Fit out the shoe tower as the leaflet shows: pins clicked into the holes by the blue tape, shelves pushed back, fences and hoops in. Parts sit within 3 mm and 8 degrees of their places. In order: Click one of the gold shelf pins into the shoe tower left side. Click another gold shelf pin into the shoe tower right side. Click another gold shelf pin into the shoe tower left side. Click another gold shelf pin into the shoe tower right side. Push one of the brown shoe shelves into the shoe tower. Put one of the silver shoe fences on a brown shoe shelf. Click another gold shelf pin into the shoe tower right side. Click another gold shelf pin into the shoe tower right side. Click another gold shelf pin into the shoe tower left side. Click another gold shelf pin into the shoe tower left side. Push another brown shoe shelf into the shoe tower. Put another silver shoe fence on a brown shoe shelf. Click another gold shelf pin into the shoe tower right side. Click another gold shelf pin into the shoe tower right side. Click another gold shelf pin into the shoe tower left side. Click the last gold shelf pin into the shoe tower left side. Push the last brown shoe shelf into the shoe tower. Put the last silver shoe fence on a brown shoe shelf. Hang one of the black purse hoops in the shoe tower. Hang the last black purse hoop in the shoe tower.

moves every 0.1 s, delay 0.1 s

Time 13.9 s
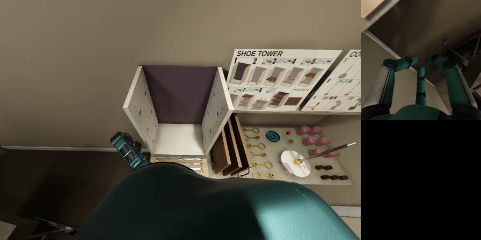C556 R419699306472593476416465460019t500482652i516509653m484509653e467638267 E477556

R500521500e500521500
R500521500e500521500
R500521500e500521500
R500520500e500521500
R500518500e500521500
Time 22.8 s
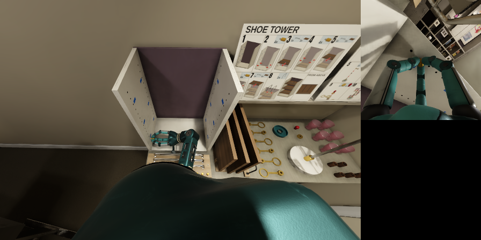C556 R456669328400501500499403474006t500489652i509505652m490506652e497644260 E477556

Ri481488487m520487486
Ri481488487m520487486
Ri481488487m520487486
R496500499t500519489i477486483m524485482
R491500499t500529480i466480469m534479468
R486500498t500530478i465479466m536478465
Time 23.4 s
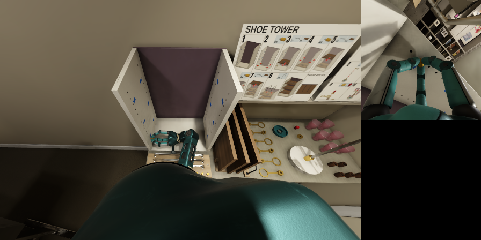C556 R456669328400501500499403474005t500489652i509505652m490506652e497644260 E477556

R482500497t500530478i465479466m536478464
R481501496i465479467m536478465
R483501496i464479466
R485501497
R492500498
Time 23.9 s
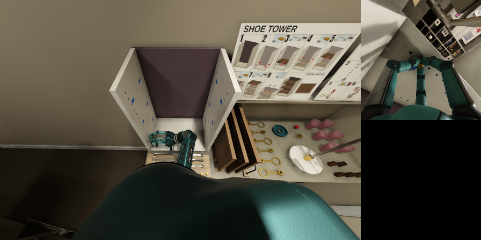C556 R452669327400501501499403474004t500489651i509505651m491505651e494644258 E477556

R500500499
R501500499
R500500499
R500500499
R500500499
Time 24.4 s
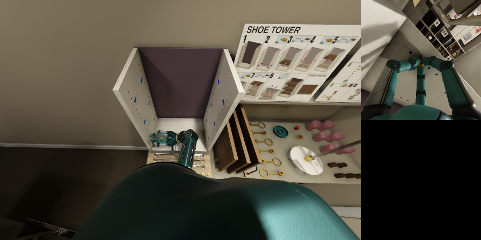C556 R455669328400501500499403474004t500489651i509505651m491505651e497644259 E477556

Rt500523485i471483476m530483475
R501500500t500508496i489494494m511493494
R503500500t500499500i500500501m500500501
R509500500t500499500i501500500m499500500
R515500500t500499499i501501499m499501499
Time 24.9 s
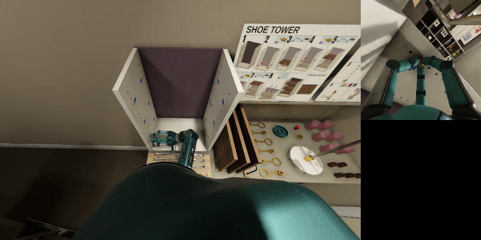C556 R455669328400501500499403474007t500487651i510506652m489506653e497644260 E477556

R520500500501500500500t500499499i501501498m499500498
R522499500502500497500t500498500i502501499m498501499
R525499500506498488500t500498501i504502501m497502501
R527499499510496479500t500497501
R530498495512496472500i503502501m498501501
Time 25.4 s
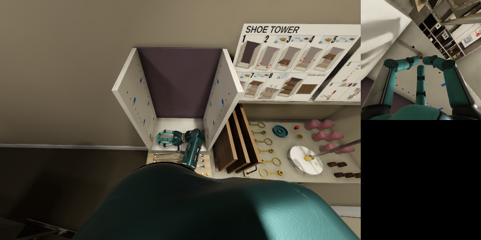C556 R465669327400509499492405470012t500485651i512507651m487508652e499643261 E477556

R533497490513497468500t500498501
R539495482512500468500
R546494475510503470500
R549494470508505474500
R550495468506506477500
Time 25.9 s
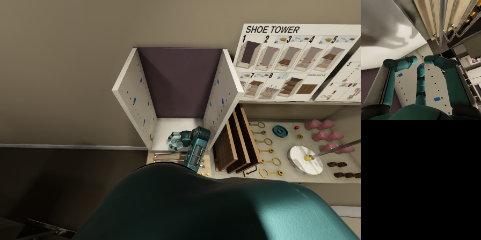C556 R487668320421561505445432452018t500482652i515509652m485509653e498645253 E477556

R550496467505508480500
R549497465504509482500
R548499464503510483500
R547500463503511483500
R544503461503513482500
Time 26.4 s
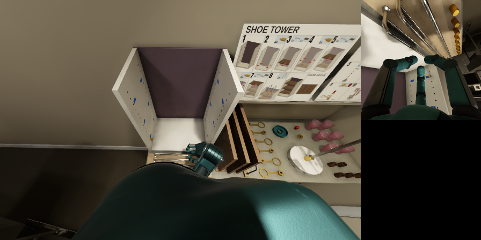C556 R515667303451584522417462458018t500482652i515509652m485509653e491646240 E477556

R541507461502514481500
R532510464501514481500
R522513469501512482500
R512518478501510485500
R505521486501507488500
